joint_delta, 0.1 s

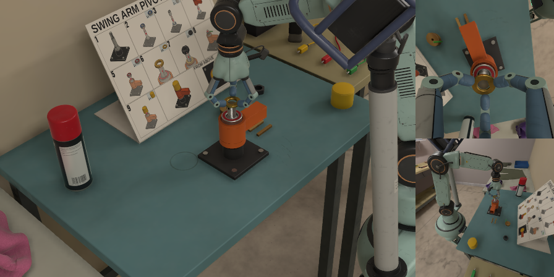R joints -28 2 94 -5 76 -100, 377 185 178, 1 -1 -100, -63 77 -1, 36, tips 0 -28 133, 21 13 133, -21 13 133. Torso joints 247. Base. Camera -506 1112 1104, 56 -53 -63, -72 -70 -5

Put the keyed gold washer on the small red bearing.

R500502504500494501485t500510495i488493493m512493493 B500500500
